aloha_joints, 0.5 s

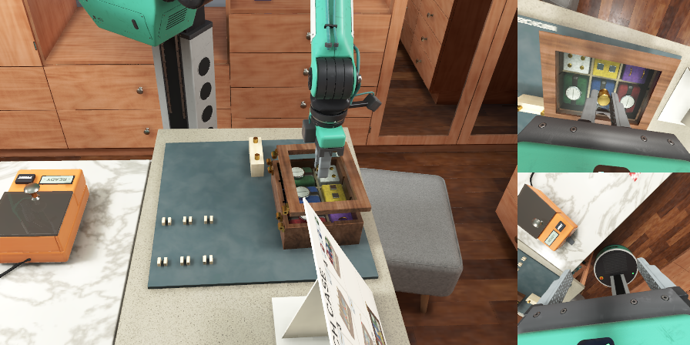R joints 114 8 -91 78 -67 97 -109, 575 60 347, 0 0 -100, 0 -100 0, 110. L joints 1 129 -51 96 138 -49 96, 318 743 136, 0 0 -100, 78 63 0, 21. Torso joints 662. Base. Camera 1043 1043 796, -64 -40 -66, -54 84 1
[0.011, 2.246, -0.893, 1.667, 2.413, -0.850, 1.676, 0.19, 1.990, 0.135, -1.590, 1.354, -1.172, 1.693, -1.901, 1.00, 0.662, 0.000, 0.000, 0.000]

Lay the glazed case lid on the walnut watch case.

[-0.030, 2.214, -0.873, 1.679, 2.388, -0.803, 1.719, 0.00, 1.991, 0.135, -1.590, 1.355, -1.172, 1.693, -1.901, 1.00, 0.662, 0.000, 0.000, 0.000]
